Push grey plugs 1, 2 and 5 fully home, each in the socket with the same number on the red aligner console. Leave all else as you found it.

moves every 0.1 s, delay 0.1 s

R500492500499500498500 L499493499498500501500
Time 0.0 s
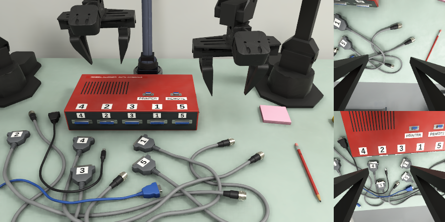C536 R467569390499600501600501502066 L534572367501600501600499501066

L496495500499504502500
L491499502500509503500
L482505504501519506500
L473511506502529509497
L465516507502540513500
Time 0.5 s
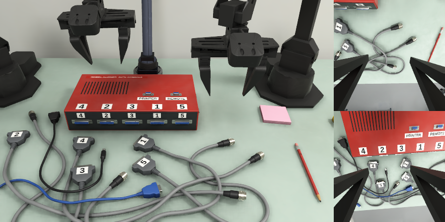C536 R467569390499600501600501502066 L533573368499600502600501492066

L460520508502548515500
L456522509501552518500
L454521509498554520500
L452519508496554523500
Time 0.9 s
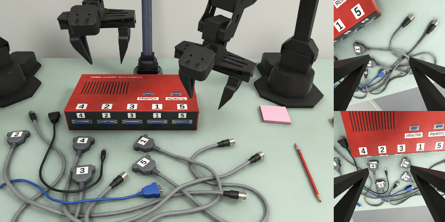C536 R467569390499600501600501502066 L521580370488599509581515443063

L451519508494553524497
L452520508492551525500
L451518508490550526497
L452517508488548526500
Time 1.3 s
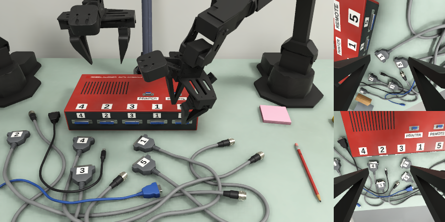C536 R467569390499600501600501502066 L507589373472594518524525406060

L455518507487545526500
L462519506489537523500
L471521505491528519500
L480517503495517513500
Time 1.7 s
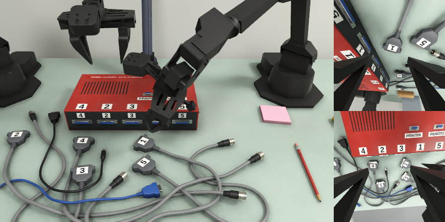C536 R467569390499600501600501502066 L494598376460588526465512407058

L487512501497508508500
L493507500
hold
hold
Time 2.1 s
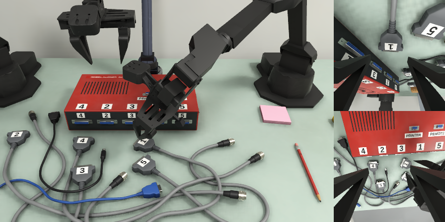C536 R467569390499600501600501502066 L489604377455584529451504413058

hold
L498497501
L498500501
L497505502499500501500
L496512502499500502500
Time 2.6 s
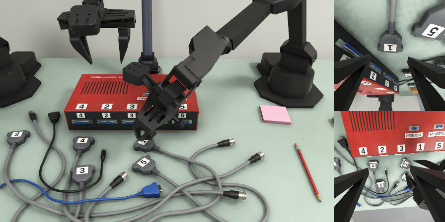C536 R467569390499600501600501502066 L489605377454584529451503413058

L495517503498499502500
L495518503
L496516502
L496511502
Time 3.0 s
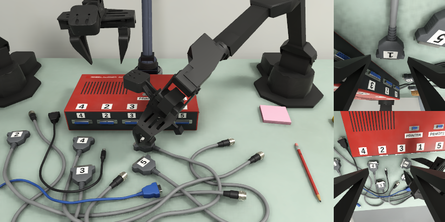C536 R467569390499600501600501502066 L489610377454584528452502413058

L497507501
hold
hold
hold
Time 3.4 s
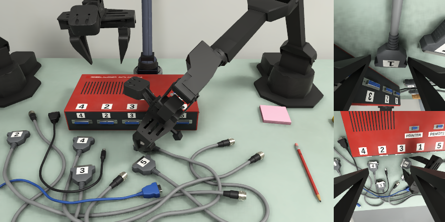C536 R467569390499600501600501502066 L488614378454584527452502412058

L497497500500500502460
L497497500500500502460
L498497500500500501460
L498496500499500501490
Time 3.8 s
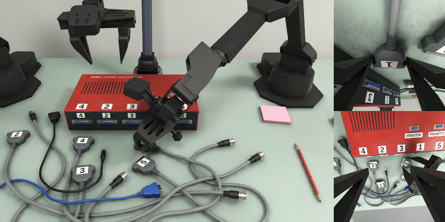C536 R467569390499600501600501502066 L488615378453584528452502412052

L498496500499500501490
L498496500499500501490
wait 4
L498496500499500501510
hold
hold
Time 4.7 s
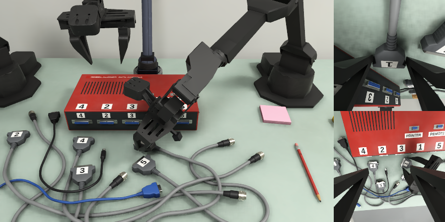C536 R467569390499600501600501502066 L488615378453584527452502412057

hold
L499494499
L501489497499500502500
L502485496498500502500
L503483495
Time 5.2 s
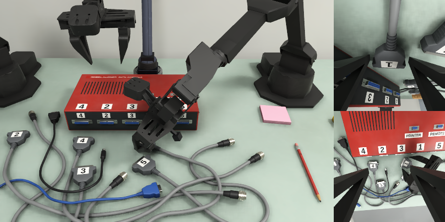C536 R467569390499600501600501502066 L488615378453584527452502412062

L502482495
L500481496498500503500
hold
L498481497498500503460
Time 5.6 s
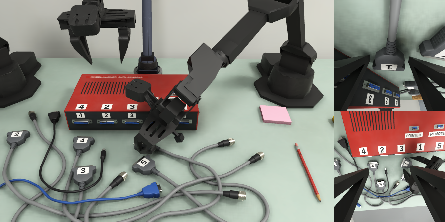C536 R467569390499600501600501502066 L489615377454584528452502412062

L498481497498500503460
L498481497498500503460
L498481497497500503460
L498481497497500503460
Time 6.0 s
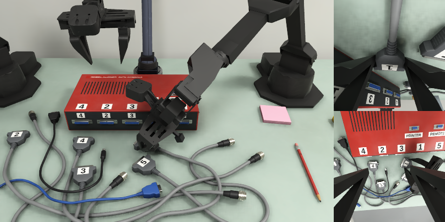C536 R467569390499600501600501502066 L490615377454584528451503413041

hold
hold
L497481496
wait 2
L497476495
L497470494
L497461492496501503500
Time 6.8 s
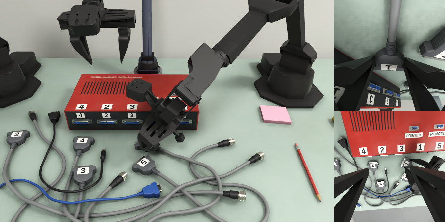C536 R467569390499600501600501502066 L490615377454584528451503413040

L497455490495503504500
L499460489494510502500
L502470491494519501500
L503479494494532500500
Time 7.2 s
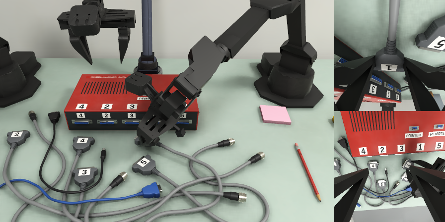C536 R467569390499600501600501502066 L490610377456585529448503415041

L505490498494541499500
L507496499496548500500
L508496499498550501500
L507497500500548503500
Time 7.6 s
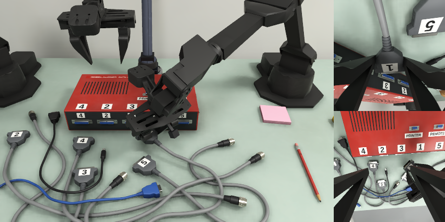C536 R467569390499600501600501502066 L492607376472587540418499443042

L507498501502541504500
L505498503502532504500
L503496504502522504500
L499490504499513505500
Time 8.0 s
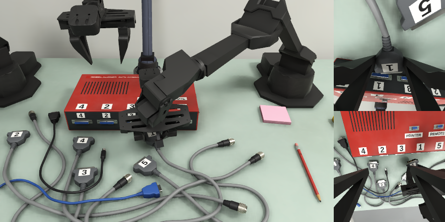C536 R467569390499600501600501502066 L495609377493586551401499488042

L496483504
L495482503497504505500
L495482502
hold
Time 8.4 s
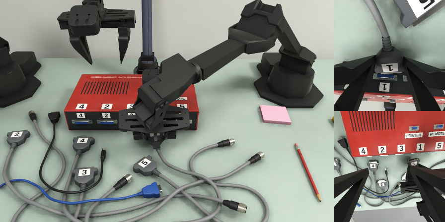C536 R467569390499600501600501502066 L496610378497585553400498497042

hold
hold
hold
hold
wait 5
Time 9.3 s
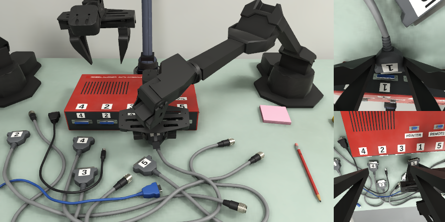C536 R467569390499600501600501502066 L496610379497585553400498497042

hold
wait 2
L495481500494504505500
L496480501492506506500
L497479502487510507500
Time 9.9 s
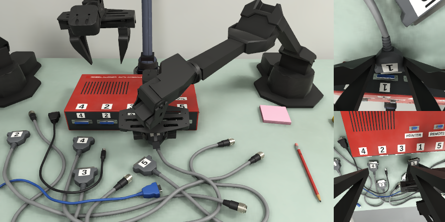C536 R467569390499600501600501502066 L496610378497585553400498497042

L497476503484512507500
L496476504482514507500
L496476506482514507500
L496477507485512506500
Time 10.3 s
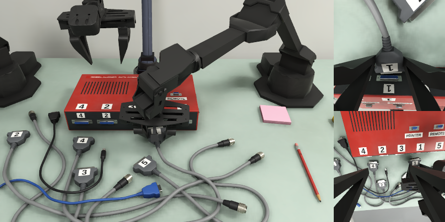C536 R467569390499600501600501502066 L497609379500591542400496507042

L496478507489509506500
L496479507493506505500
L495480506495504505500
hold
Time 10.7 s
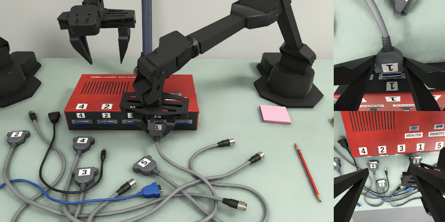C536 R467569390499600501600501502066 L497608381502595532401496516042

hold
hold
hold
L494480503
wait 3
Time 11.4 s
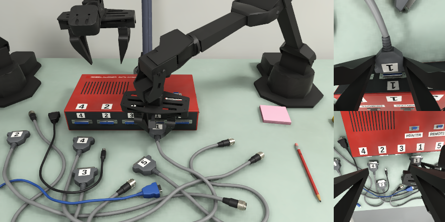C536 R467569390499600501600501502066 L498608382502595531401497516042

hold
hold
L493480502
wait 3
L492482505497502505500
L491483509
L491483510
L491481510
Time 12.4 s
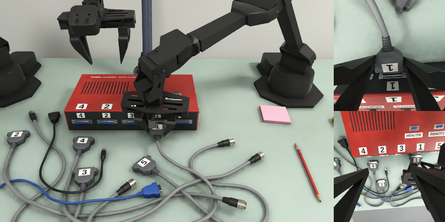C536 R467569390499600501600501502066 L498609383501595531401497515042

L492480508
L493480507498502504500
L493480507
hold
hold
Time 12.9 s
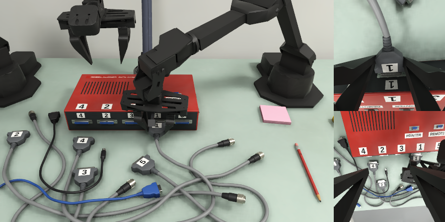C536 R467569390499600501600501502066 L497609384502595531401497515041

L487481524500506504500
L481482541502510504500
L477482558504514504500
L475483564504516504500
L474483564504517504500
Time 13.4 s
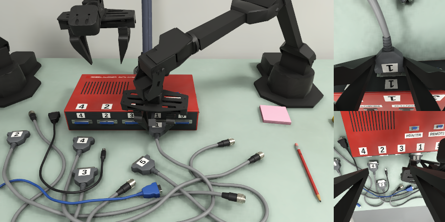C536 R467569390499600501600501502066 L497609385502595531401497514041

hold
hold
L476485562505517504500
L476486563506517504500
L472483566506517505500
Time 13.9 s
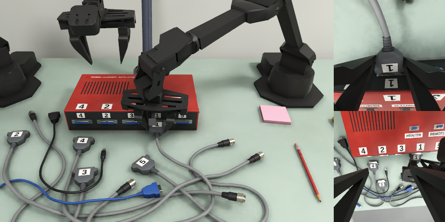C536 R467569390499600501600501502066 L497609385501595531401497514041

L472482564505517505500
hold
hold
L472482564505517505515
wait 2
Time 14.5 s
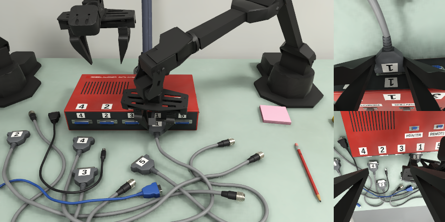C536 R467569390499600501600501502066 L497609386501595532401497515046

L473483559
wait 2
L483485521500506506500
L489487495498502507500
L493486485496501507500
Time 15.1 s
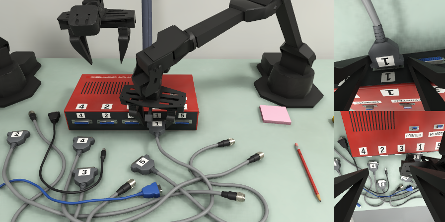C536 R467569390499600501600501502066 L496609389502594533402495520058

R501493499 L496483479
R503498496498497498500 L499476474
R505506490497492497500 L502468471496500505500
R510516481495485496500 L510456473495497505500
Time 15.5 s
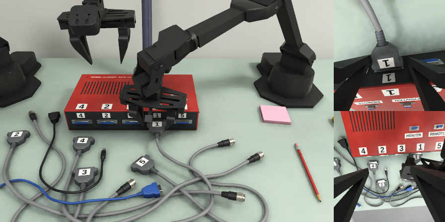C536 R467569390499600501600501502066 L496607386500595532402493521057

R515527472494480496500 L518448479493492504500
R520534464492474495500 L527442482489486506500
R524538459490470494500 L538442484486481508500
R527538456487467494500 L550452486483475510500
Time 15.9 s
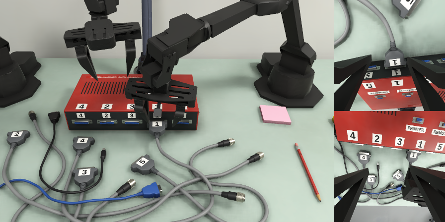C536 R472577383503600495597498525066 L501597379496596527401492514056

R528538455486467494500 L559460488482471511503
R527539455485469495500 L564464491482469513500
R526538458486472496500 L565468494484469514500
R520536466489477497500 L561471495486471514500
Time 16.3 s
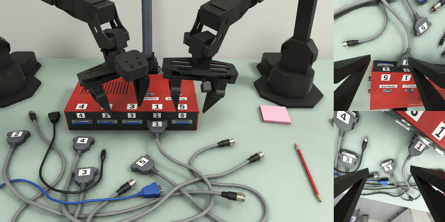C536 R480591370512598485580499561066 L519586375482598507402483486059

R515532476492483498500 L553475496488474514500
R509523484494490498500 L540479497491480512500
R506514490 L528483498493486509500
R503506495 L516487499496492506500
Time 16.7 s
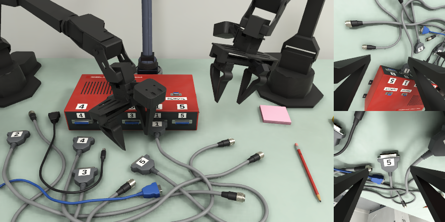C536 R485604362517596479564505577066 L537580373470595488414468461059

L507490500497496504500
hold
hold
R503499497
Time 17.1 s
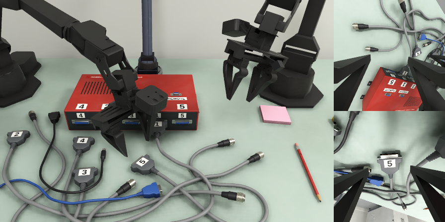C536 R486606361518596478563506577066 L541579373467593484418464456059

R505503496500500498500
R507510495
R509514494499499497500
R507517494499499498500
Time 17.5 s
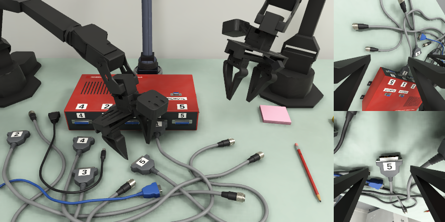C536 R486610361517596480563505578066 L541579373467593484418464456059

R505518495
R503514496500500499500
R502508496
R501503496
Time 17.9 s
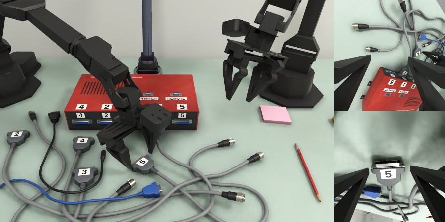C536 R487617360518596480562505578066 L541579373467593484418464456059

hold
hold
R502494497499500498460
R502494497499500498460
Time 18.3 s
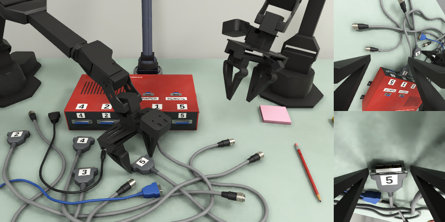C536 R487619360517597480562505578066 L541579373467593484418464456059

R502494498499500498460
R502494498499500498460
R502494498499500498490
R502494498499500499490
R502494498499500499490
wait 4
R504480498498500497500 L495488499493499505500
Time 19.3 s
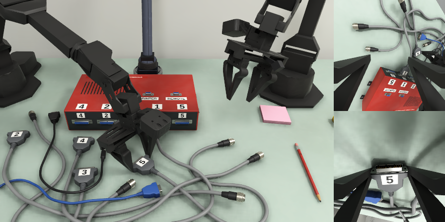C536 R487619360517596480562505578052 L541579373467593484418464456059

R506465497498500496500 L490487498487498508500
R506453497499500494500 L482489496478496512500
R506442496501499492500 L475494494472495516500
R507436495506499488500 L470500492471495519500
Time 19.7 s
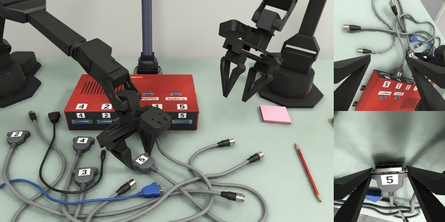C536 R487616360517597482562504578052 L538578372461587471423452459059

R507435496512499485500 L469506491471497520500
R507440497516499482500 L470507492474499520500
R508448500519498480500 L469505498480503520500
R509456502520498480500 L471504501484505519500
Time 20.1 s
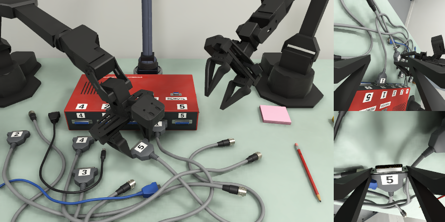C536 R487606361527596499561484578052 L528581370447565445438426473059

R510462503521497480500 L474502500486505518500
R512468505526497478500 L473503499488505522500
R513472508534495474500 L464503502490509530500
R514471509541494469500 L459502502493512537500
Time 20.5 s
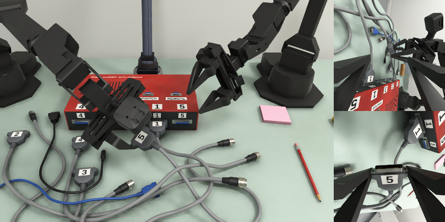C536 R488599362545586525554452568052 L519583370432543441455412488059

R514470509545493464500 L459499503494515539500
R514470509545493463500 L465497503496515536500
R513471509541493464500 L474494502497512528500
R512472509534493469500 L482491499498508520500
